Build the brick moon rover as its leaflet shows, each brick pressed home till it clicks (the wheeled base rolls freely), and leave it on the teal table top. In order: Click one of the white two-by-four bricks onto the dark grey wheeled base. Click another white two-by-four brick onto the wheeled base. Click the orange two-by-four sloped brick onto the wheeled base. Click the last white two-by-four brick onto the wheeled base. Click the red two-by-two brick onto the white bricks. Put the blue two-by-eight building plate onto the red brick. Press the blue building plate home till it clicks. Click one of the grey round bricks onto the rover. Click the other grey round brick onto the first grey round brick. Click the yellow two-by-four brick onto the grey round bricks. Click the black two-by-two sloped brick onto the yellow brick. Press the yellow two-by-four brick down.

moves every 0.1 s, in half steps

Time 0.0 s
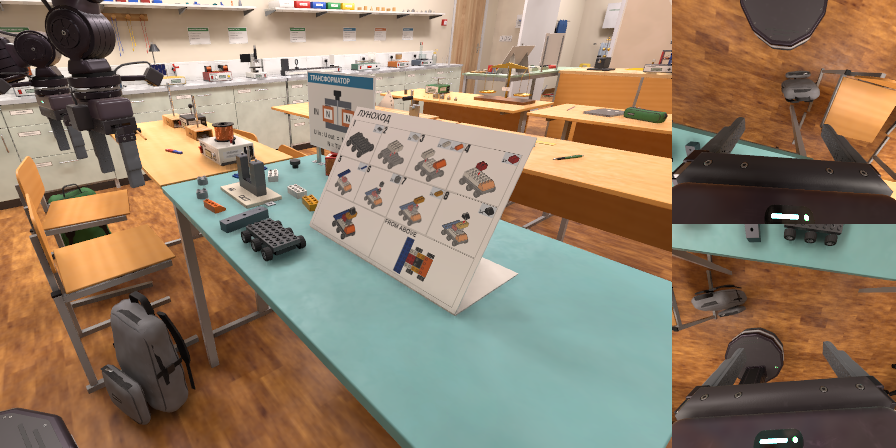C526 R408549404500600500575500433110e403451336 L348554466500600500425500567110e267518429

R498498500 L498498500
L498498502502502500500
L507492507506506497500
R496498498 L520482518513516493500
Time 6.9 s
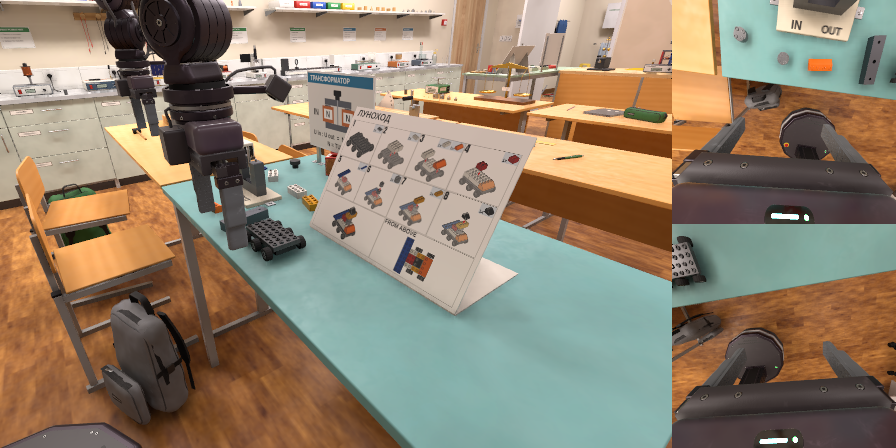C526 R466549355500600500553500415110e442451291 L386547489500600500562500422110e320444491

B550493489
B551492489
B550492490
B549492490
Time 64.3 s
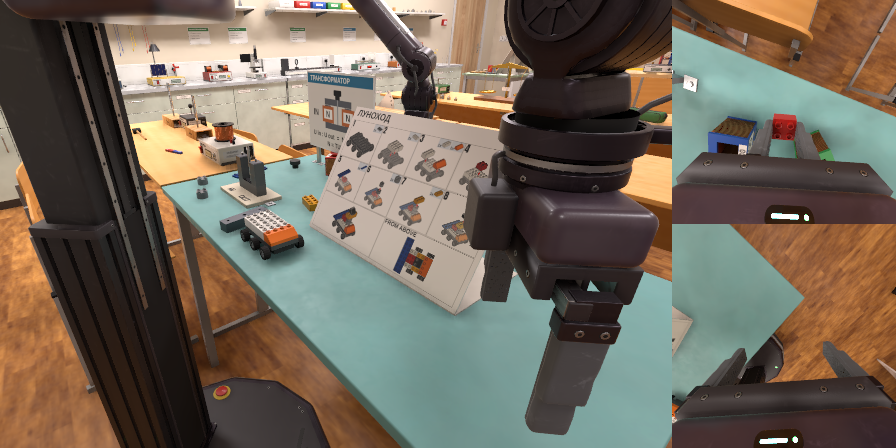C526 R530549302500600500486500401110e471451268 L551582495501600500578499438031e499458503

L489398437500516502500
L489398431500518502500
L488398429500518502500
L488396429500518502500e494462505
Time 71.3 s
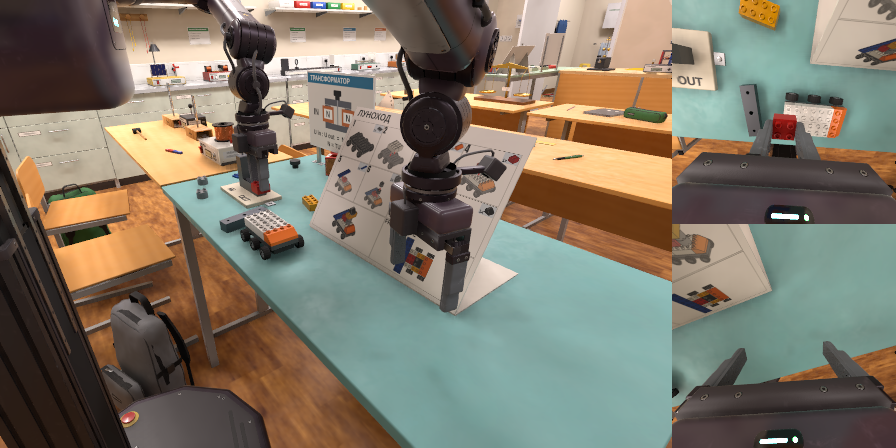C526 R527574358500600500538500407110e493476300 L457571448500600500559500419031e429469507

L510524445
L509530455
L503532474500500498500
L499526492
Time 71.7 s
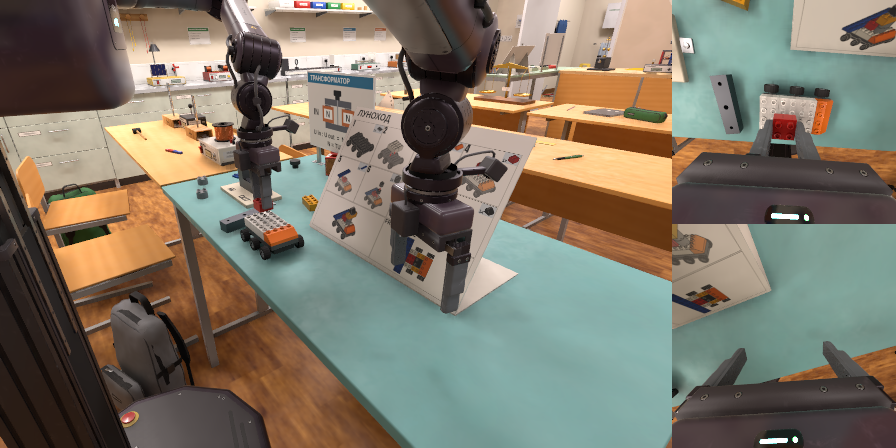C526 R527574358500600500538500407110e493476300 L459578438500600500558500419031e438474500

L496514500
hold
hold
R498498500
L500500500
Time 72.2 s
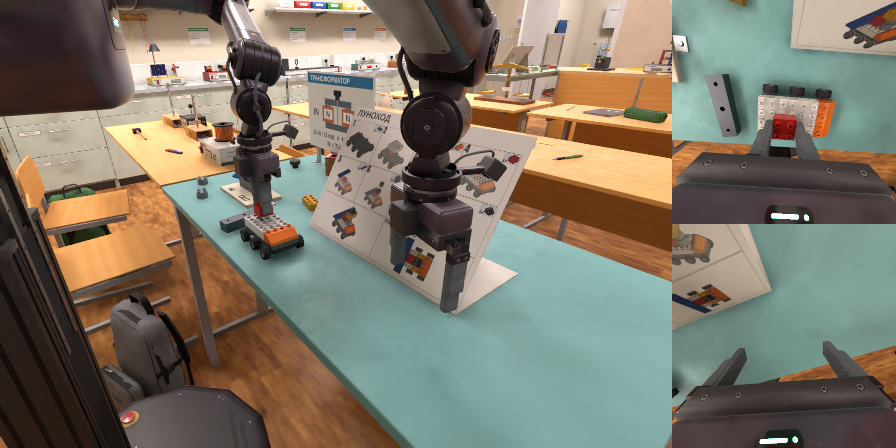C526 R527574358500600500538500407110e493476300 L459580438500600500558500418031e438476500

L504510500
L506516497
L502512498
hold
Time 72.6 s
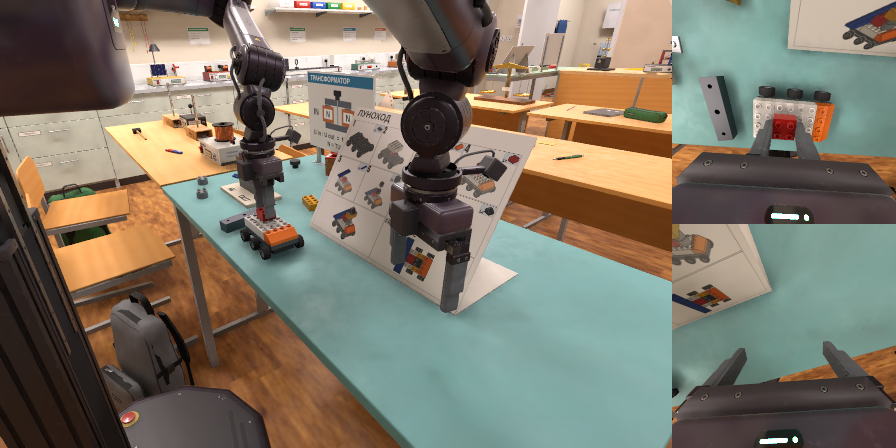C526 R527574358500600500538500407110e493476300 L460582437500600500558500419031e439477499

hold
hold
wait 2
L498502500
L498506500
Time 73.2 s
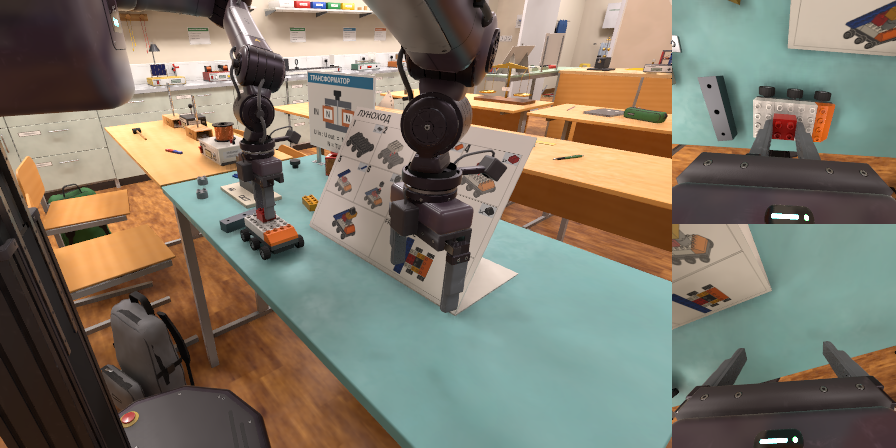C526 R527574358500600500538500407110e493476300 L460582437500600500558500419031e439477499

L496510500
L496512502
L496518502
L496518502
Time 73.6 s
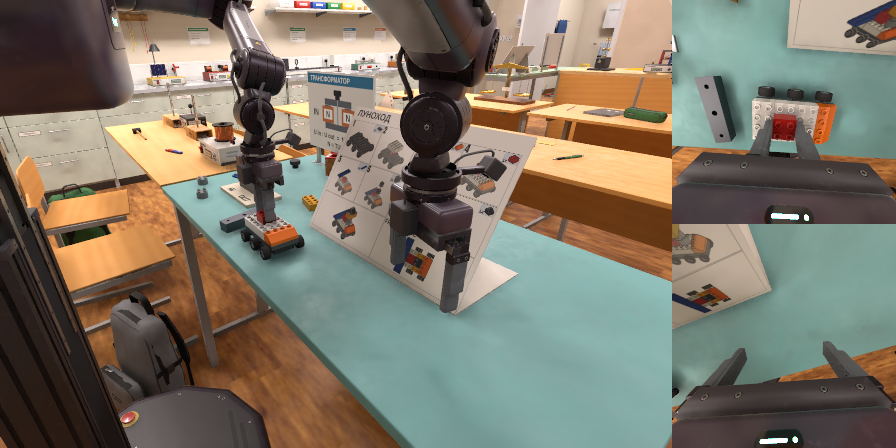C526 R527574358500600500538500407110e493476300 L460584437501600500558500418031e439478498

L496518502
hold
L494508505
L494500505e502496498
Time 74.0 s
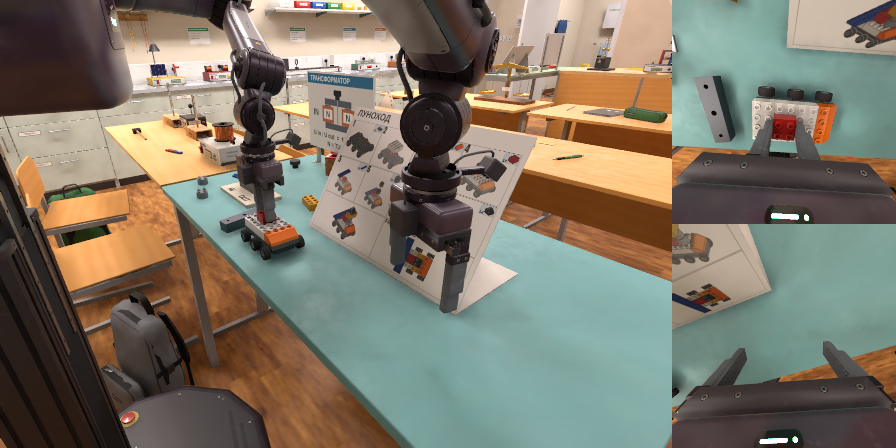C526 R527574358500600500538500407110e493476300 L460584437501600500558500418031e439478499

Le504494498
L498498500
hold
hold
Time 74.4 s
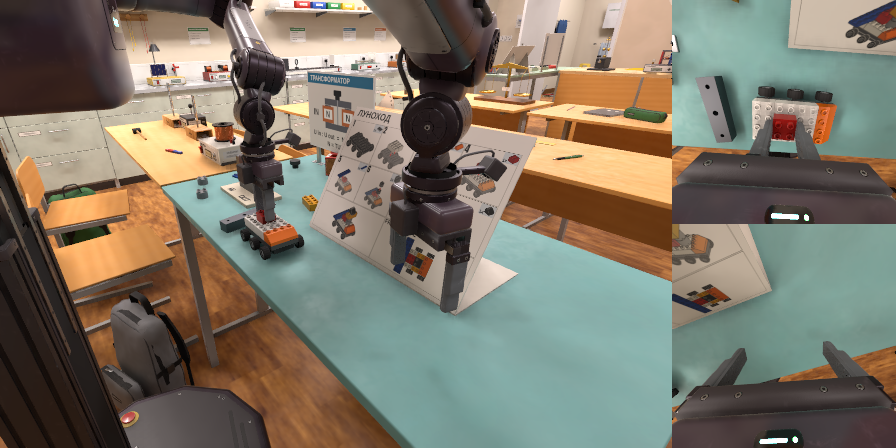C526 R527574358500600500538500407110e493476300 L460584438500600500558500418031e439477498

hold
hold
L496500500500500500513
hold
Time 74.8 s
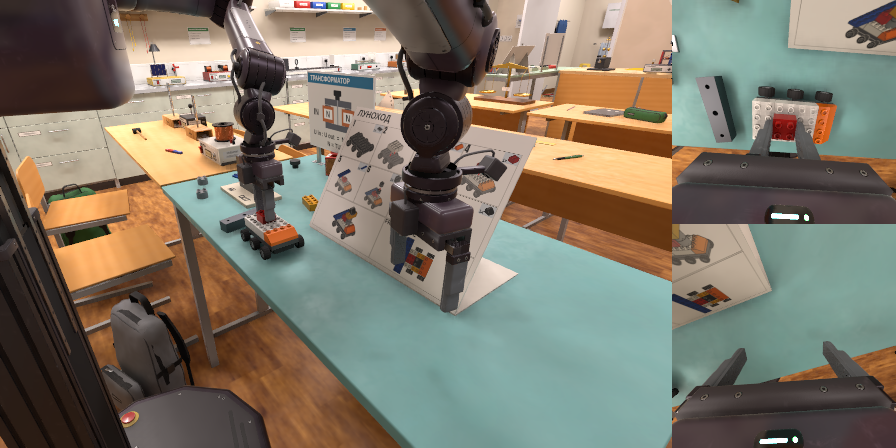C526 R527574358500600500538500407110e493476300 L460584437500600500558500419031e439477498

hold
hold
hold
L498498500
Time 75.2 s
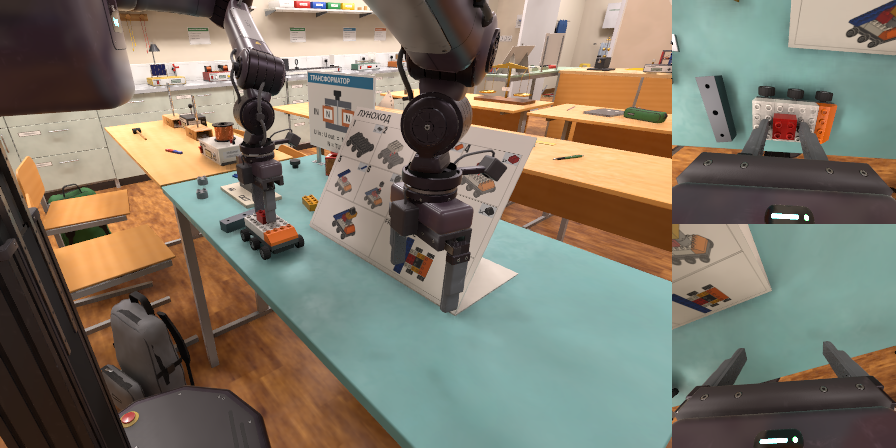C526 R527574358500600500538500407110e493476300 L460584437500600500558500419044e439478498

L498492500
L500478500
L499462508
L499448532500498500500
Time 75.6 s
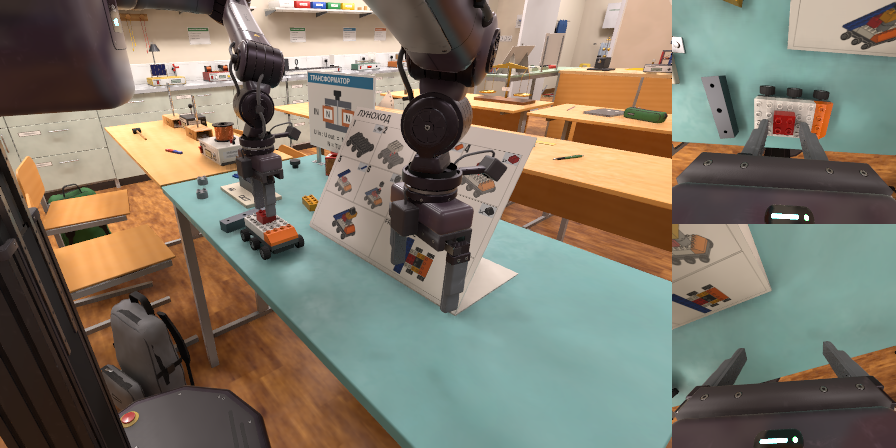C526 R527574358500600500538500407110e493476300 L460579438500600500558500418044e438475499

L504446558500496500503
L508470590500496500500
L508494612498494500500
L509502620498494500500e426486540
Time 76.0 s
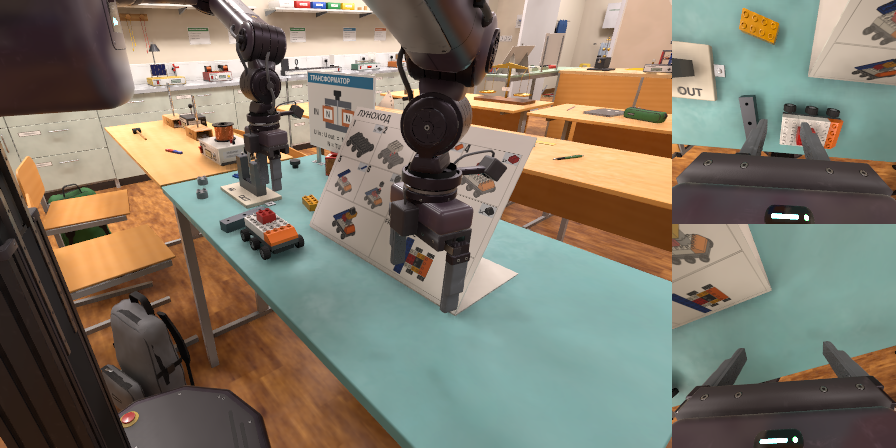C526 R527574358500600500538500407110e493476300 L462572456500600500561500421047e424469510

L511502620500494500500
L511502618502494500500
L509502618502494500500
L505502618500492500500
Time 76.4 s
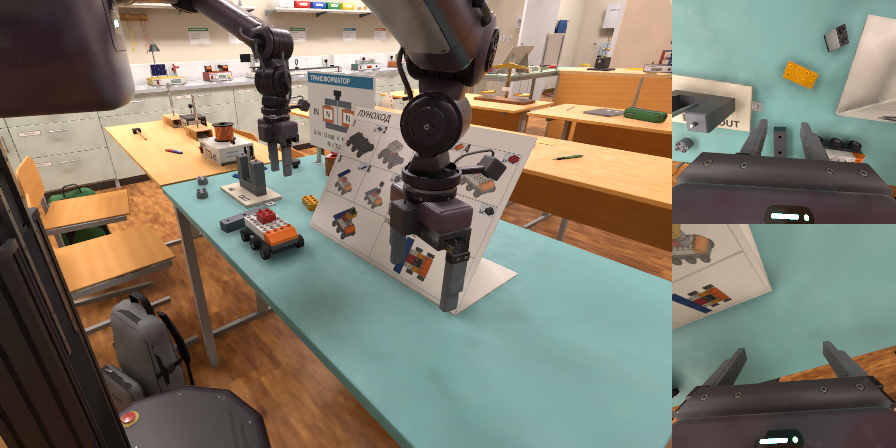C526 R527574358500600500538500407110e493476299 L465573483500600500564500423047e409467516

L494502617500492500500
L476502615502494500500
L457502609502494500500
L440502601500492500500
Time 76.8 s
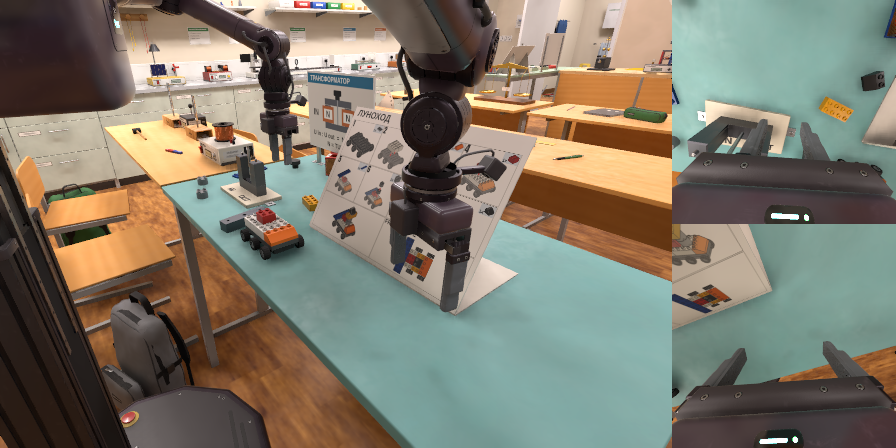C526 R527574359500600500538500407110e493476299 L460573509500600500568500427047e396468519

L428502594500492500500
L421502587502494500500
L416500583502494500500
L414500582500494500500
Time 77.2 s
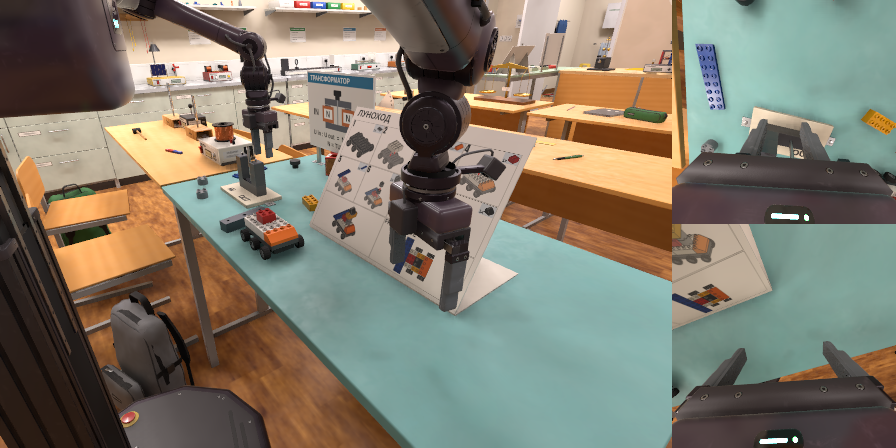C526 R527574359500600500538500407110e493476299 L443574529500600500572500431047e378470519

L414502582500492500500
L414504582500492500500
L420510577502494500500
L432530564502496500500
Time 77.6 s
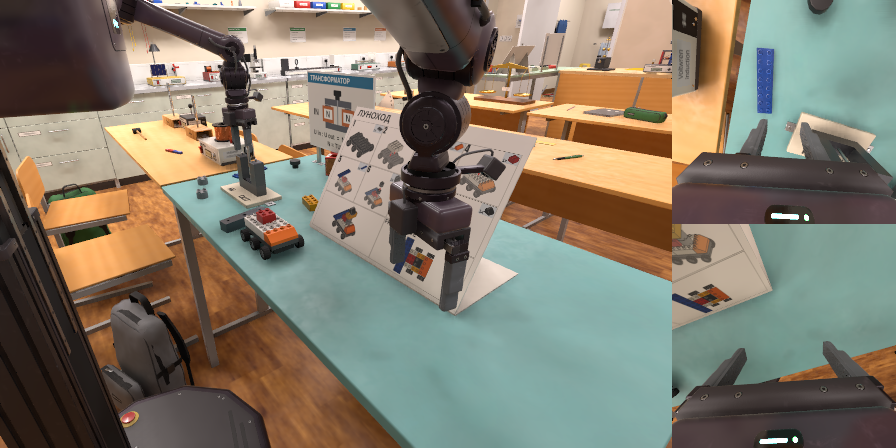C526 R527574359500600500538500407110e493476300 L424576548501600500576499435047e366473516

L451546546500496502500
L476546523
L492536505502500500500
L498518496
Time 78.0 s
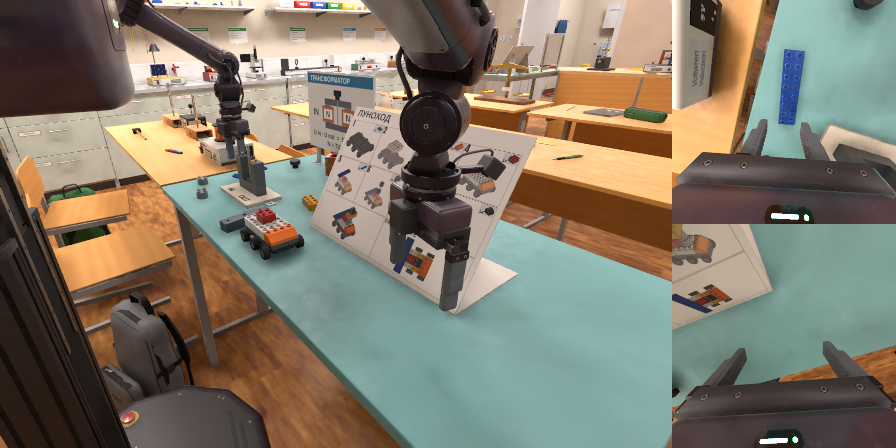C526 R527574359500600500538500407110e493476300 L418586554500600499577500436047e369474517

L498502496
hold
hold
hold
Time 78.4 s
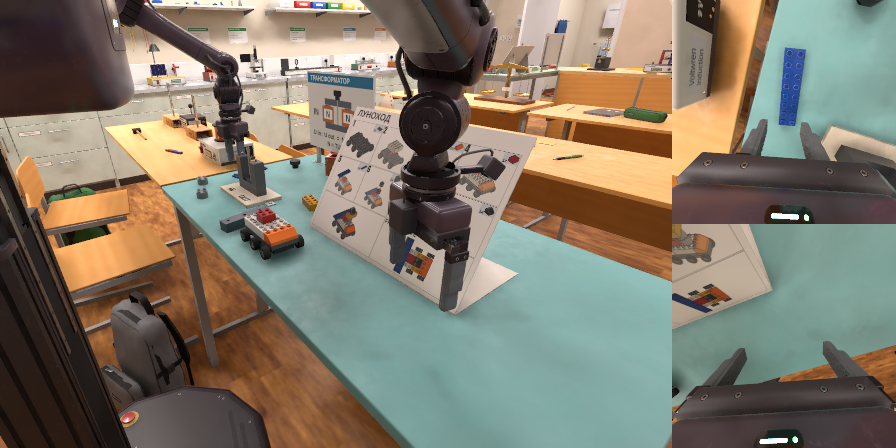C526 R527573359500600500538500407110e493476300 L418586554500600500577500436047e369474517

hold
L502496496
hold
hold
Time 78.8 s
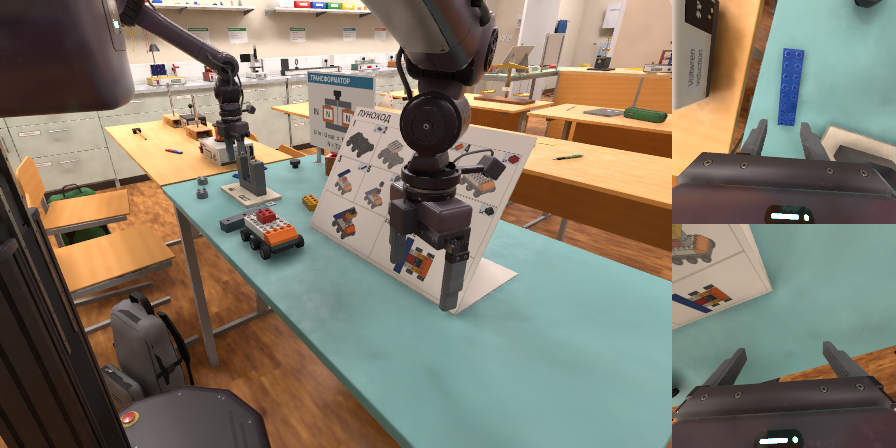C526 R527574359500600500538500407110e493476300 L418586554500600500577500436047e369474517

L501510494
L505524493
L504536496
L502544496
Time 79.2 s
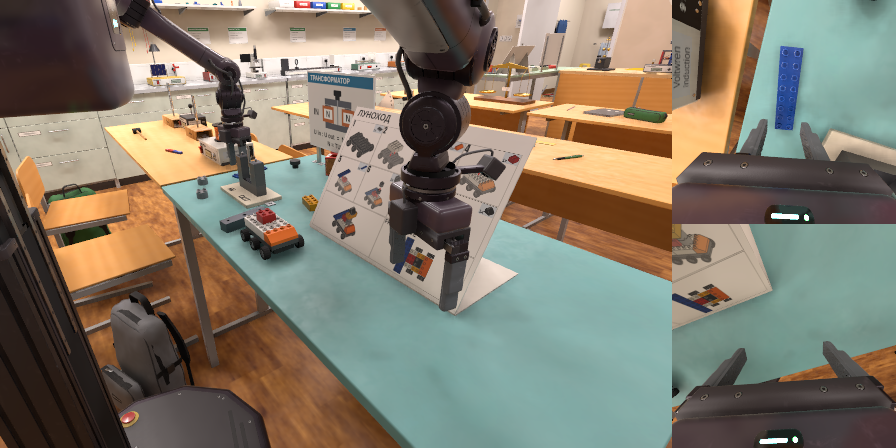C526 R527574359500600500538500407110e493476300 L419591553500600500577500436047e372474518

L502540496
L500528498500500500460
L498512498500500500460
L498500498502500500460
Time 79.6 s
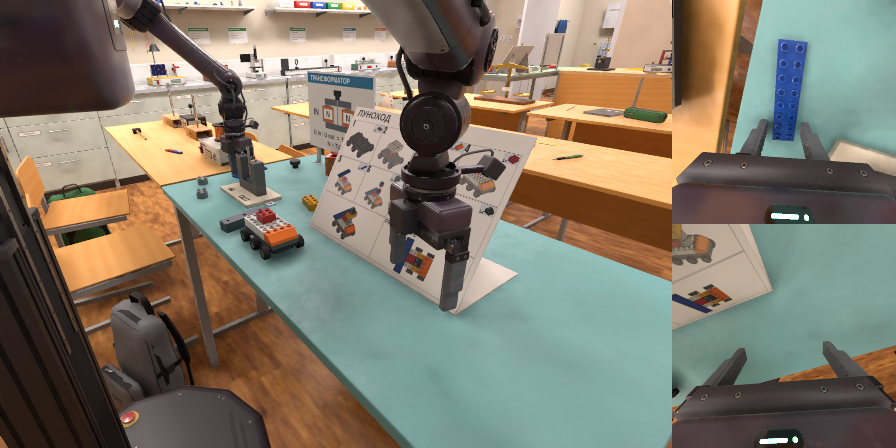C526 R527574359500600500538500407110e493476300 L419598553500600499577500436047e377476519

hold
L500498498500500498460
L500498498500500500469
L500496498
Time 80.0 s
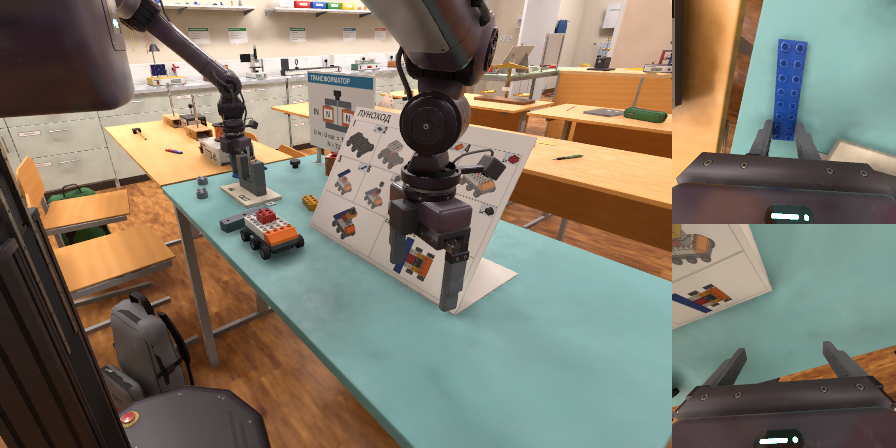C526 R527574359500600500538500407110e493476300 L419598553500600500577500436031e377476519

L500478498
L500456498
L499428494
L505406487
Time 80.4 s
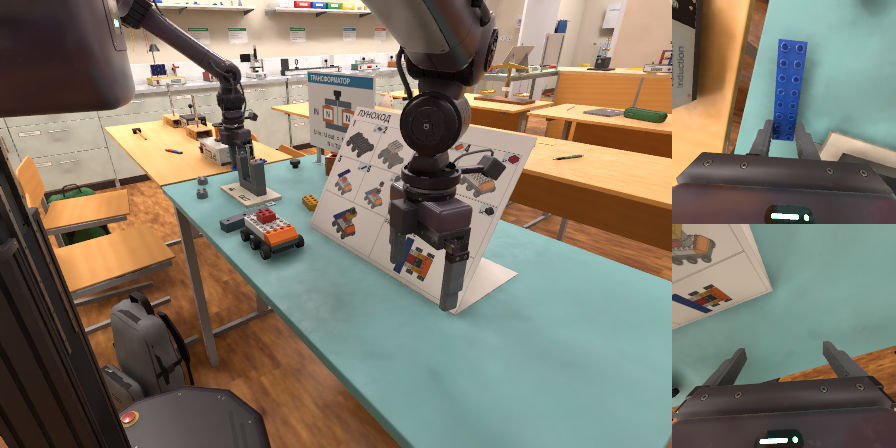C526 R527574359500600500538500407110e493476300 L419589553500600500577500436031e371474518

L526404465500502500500
L550414442498504500500
L568436424498506502500
L577458413500508502500
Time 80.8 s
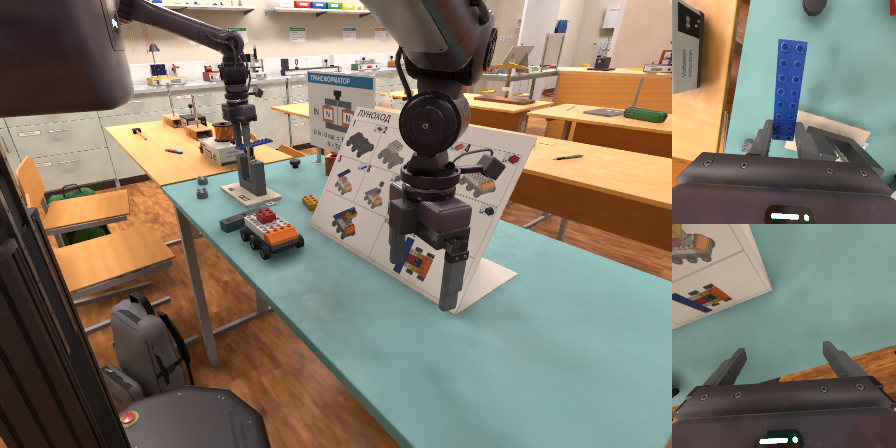C526 R527573359500600500538500407110e493476300 L429571542500600500575500434031e366472517

L581470407500508500500
L580476405500506500500
L580478405498506500500
L578478405498506500500e583486507
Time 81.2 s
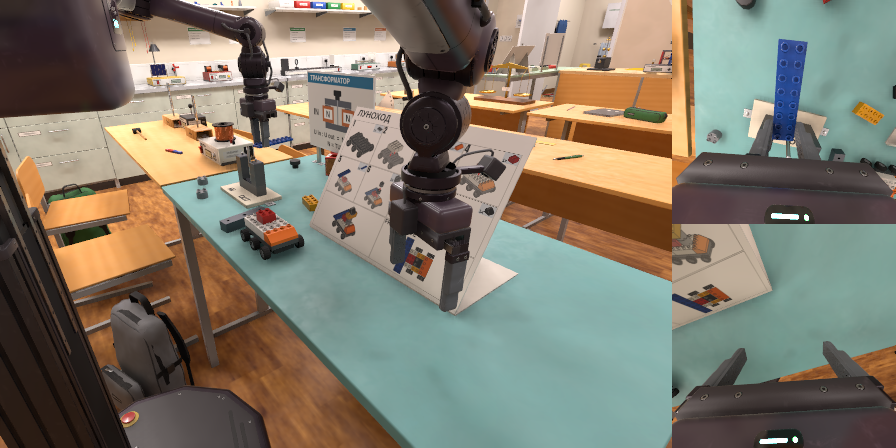C526 R527574359500600500538500407110e493476300 L448565521500600500571500430031e379471519

L570482400500508498500e583486501
L557488393500508498500
L534494384500508500500
L511500378500508500500
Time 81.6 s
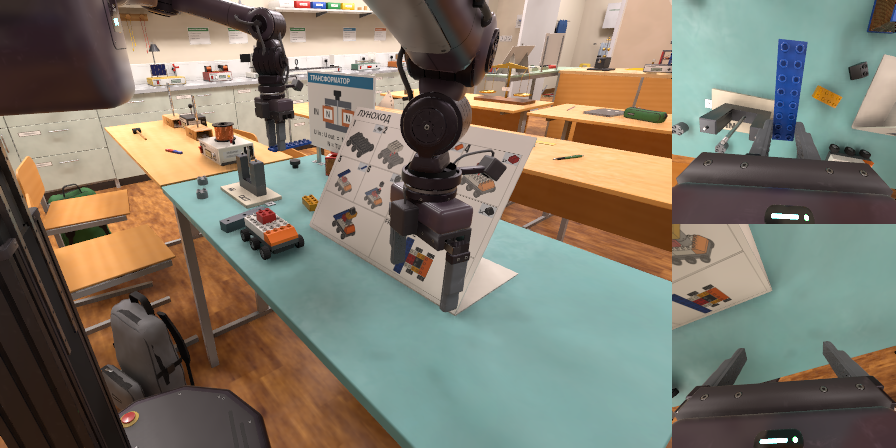C526 R527574358500600500538500407110e493476300 L461563498500600500567501426031e395469519

L491508378500506498500
L477514380498506498500e553508490
L469516381498508500500e561506487
L467516381500508500500
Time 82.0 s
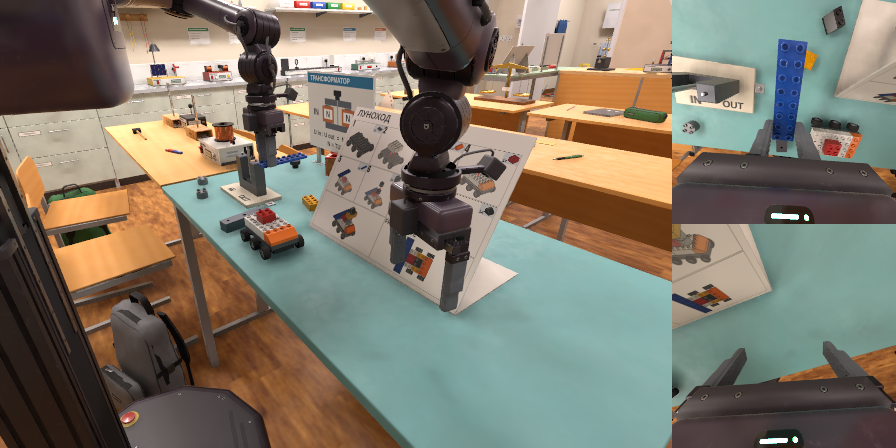C526 R527574358500600500538500407110e493476300 L457565471500600500563500422031e406470517

L467516381500506500500
L467518383498506500500e594504460
L468524391498506500500e597504451
L472530408500506500500
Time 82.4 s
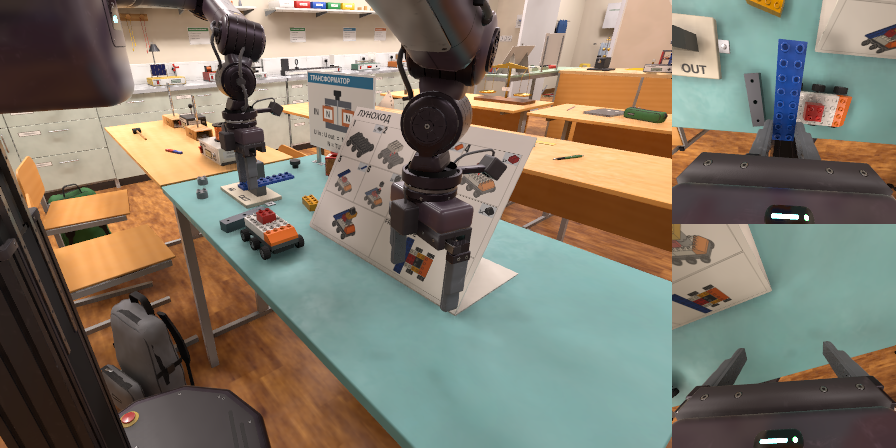C526 R527574358500600500538500407110e493475300 L450570445500600500559500419031e427473508

L482536444
L492534479
L496522496
hold
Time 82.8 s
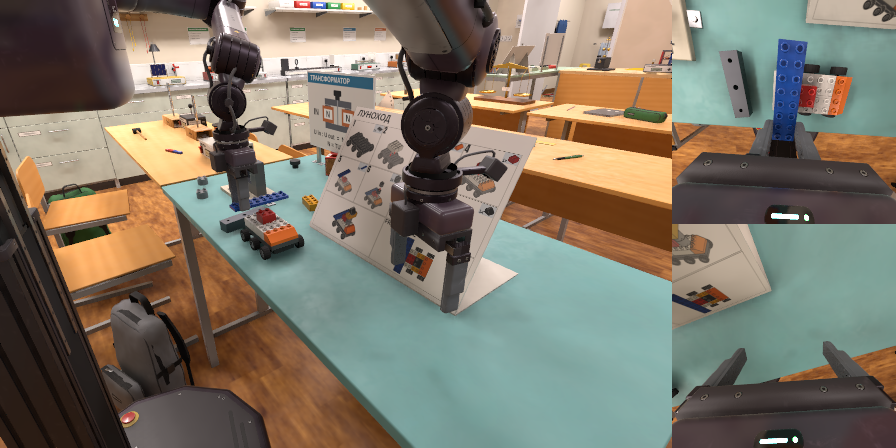C526 R527574358500600500538500407110e493476300 L448577437500600500558500418031e434479503

L498500502
hold
hold
hold
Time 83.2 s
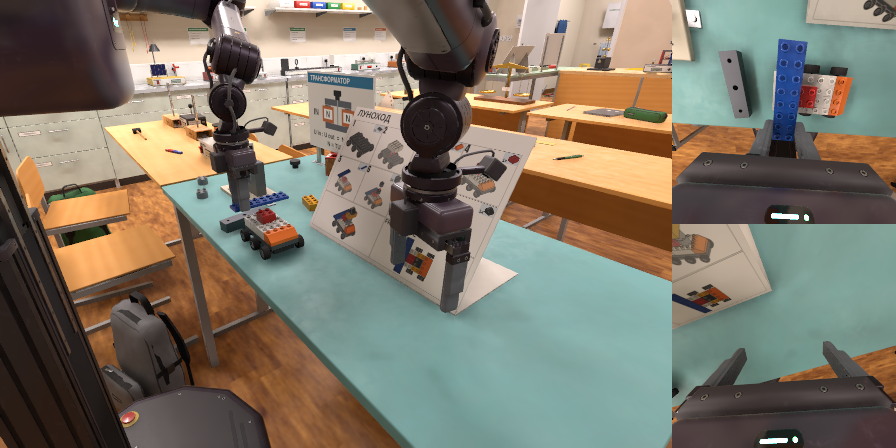C526 R527574358500600500538500407110e493476300 L448577437500600500558500418031e434479503

L496500502
hold
L496500502
hold
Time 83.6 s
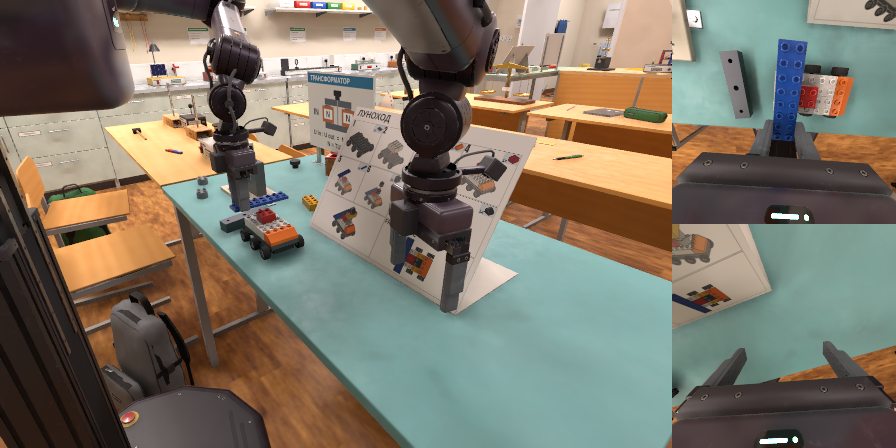C526 R527574358500600500538500407110e493476300 L448577437500600500558500418031e434479503

hold
L494510503
L490524505500498500500
L492530505
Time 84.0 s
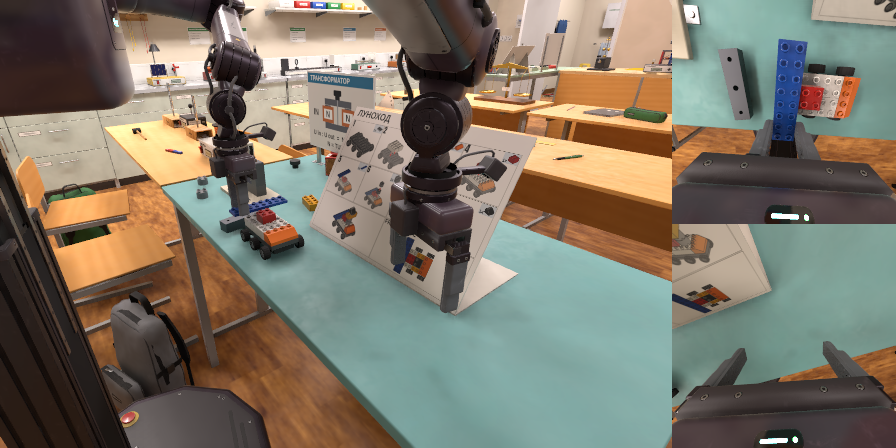C526 R527574358500600500538500407110e493476300 L447581438500600500558500419031e433481503

L496528500
L498516500
hold
hold
L498502500
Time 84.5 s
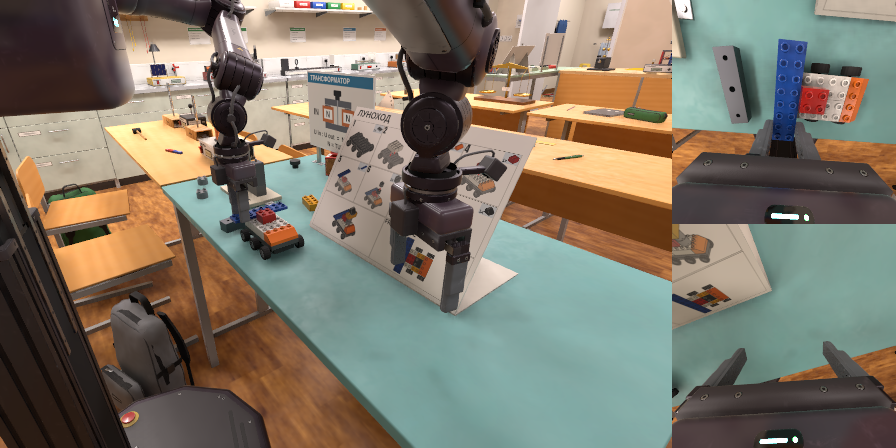C526 R527574358500600500538500407110e493476300 L447584438500600500558500419031e433483503

L500506500
hold
L498504500
hold
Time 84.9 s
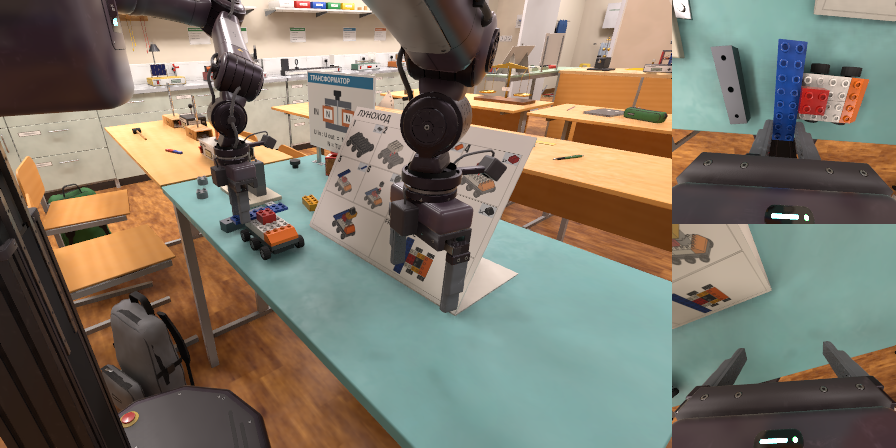C526 R527574358500600500538500407110e493476300 L447585438500600500558500419031e433483503

hold
L498500500500500500500
hold
hold
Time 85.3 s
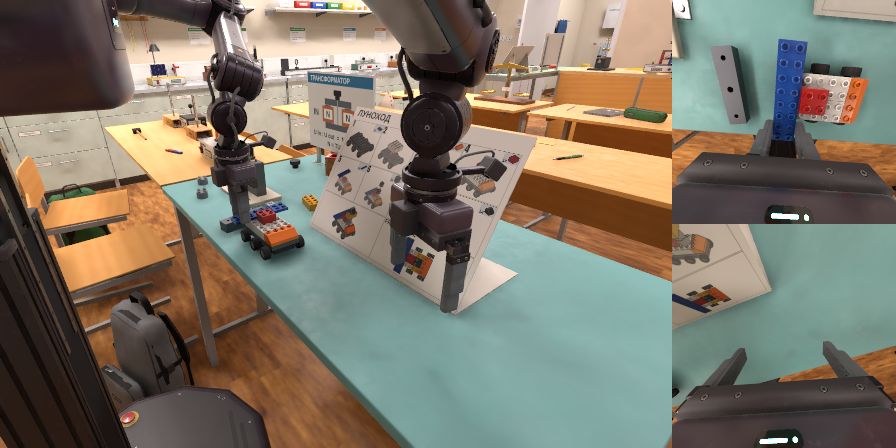C526 R527574358500600500538500407110e493476300 L447585437500600500558500419031e433483502

hold
L498500502500500500510
L498500502500500500509
hold
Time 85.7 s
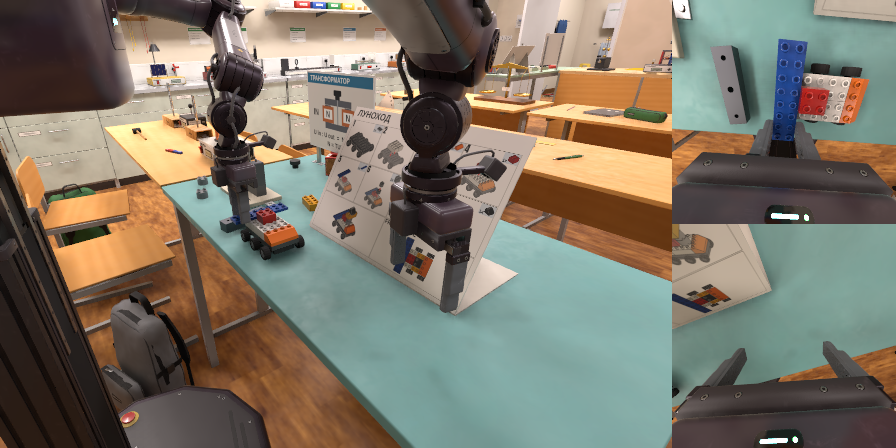C526 R527574358500600500538500407110e493476300 L447585437500600500558500419031e433483503

hold
hold
hold
L496498500
